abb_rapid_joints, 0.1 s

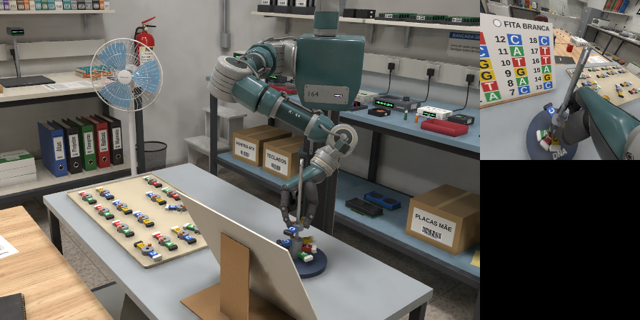R joints 89 10 -112 92 55 -98 173, 575 4 955, 41 10 -91, 23 -97 0, 13, tips 14 27 124, 15 65 125, 7 45 63, -10 43 56, -22 42 51. Torso joints 762. Base. Camera 1581 106 1457, -92 -22 -33, -24 97 2
MoveAbsJ [88.8,10.1,-112.0,92.4,55.4,-98.4,172.5], vmax, fine, tool0;
g_MoveTo 13.1;
Set_thumb [14.1,26.8,124.3];
Set_index [14.9,65.0,125.4];
Set_middle [6.6,44.8,63.0];
Set_ring [-10.1,43.1,55.8];
Set_little [-21.9,42.0,50.6];
Set_torso [761.7];
Set_base [0.0,0.0,0.0];

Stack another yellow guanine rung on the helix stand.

MoveAbsJ [85.7,10.0,-111.8,90.9,52.6,-98.1,172.6], vmax, fine, tool0;
g_MoveTo 0.0;
Set_thumb [16.0,40.4,120.8];
Set_index [16.6,52.1,122.3];
Set_middle [6.5,44.1,63.6];
Set_ring [-10.2,43.4,55.7];
Set_little [-21.3,41.5,51.0];
Set_torso [763.4];
Set_base [0.1,-0.1,0.0];
